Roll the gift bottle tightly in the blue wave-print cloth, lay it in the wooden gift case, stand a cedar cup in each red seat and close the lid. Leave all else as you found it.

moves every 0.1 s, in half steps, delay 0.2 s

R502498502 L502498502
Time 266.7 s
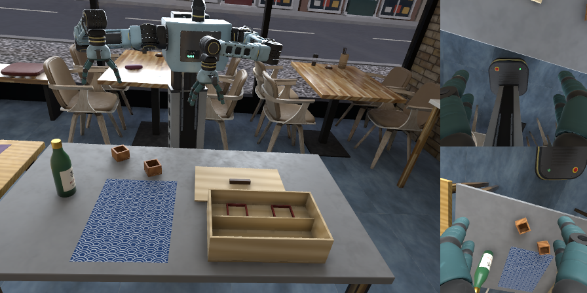C530 R390603541500600500594500533111t519434631i519566631m481566631r481434631e355581601 L494619547500600500406500467112t519566631i519434631m481434631r481566631e559573587

hold
R501500494496504500500
R499504484490508497500
R497508468482516494500
R497512449476522494500e502518498
R492514431469528491500e504524496
R490514415461534488500e507528493
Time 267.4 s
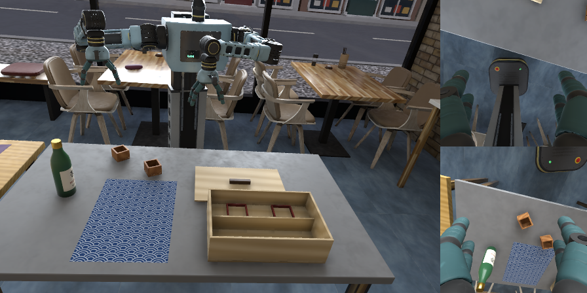C530 R390604537502600494596500528111t519434631i519566631m481566631r481434631e355581601 L494619547500600500406500467112t519566631i519434631m481434631r481566631e559573587

R485512398453538488500e506534497
R483508384445542485500e509540495 L502500504
R480502372437542484500e513546489
R479494361431542482500e515550487
R482484354425540481500e520554482
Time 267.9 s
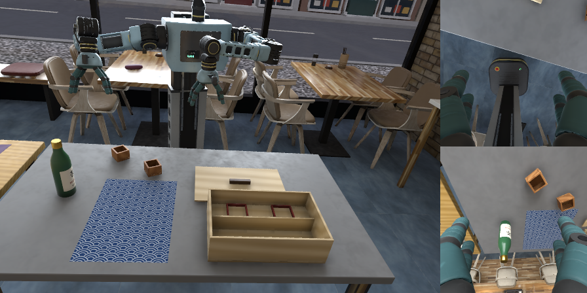C530 R387607516505593464600495502111t519434631i519566631m481566631r481434631e356587600 L494619547500600500406500467112t519566631i519434631m481434631r481566631e559573587

R490472348419536480500e525556474
R506456348414528480500e529558467
R530438354407516481500e536558459
R561418363403504483500e541556450
R600398381403488489500e546544440
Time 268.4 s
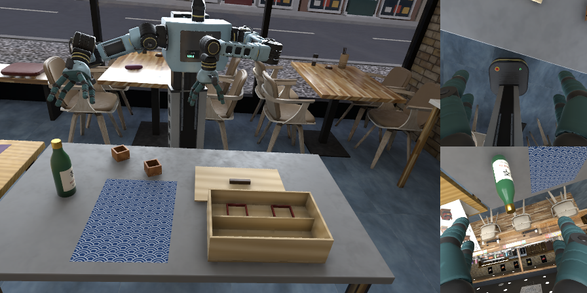C530 R384602483502561420596476484111t519434631i519566631m481566631r481434631e360597595 L494619547500600500406500467112t519566631i519434631m481434631r481566631e559573587

R639380405406470499500e543522430
R671374434410454514500e533494429
R690384468419442529500e523468430
R697410498428432541500e512450439
R692450528441424553500e507440448
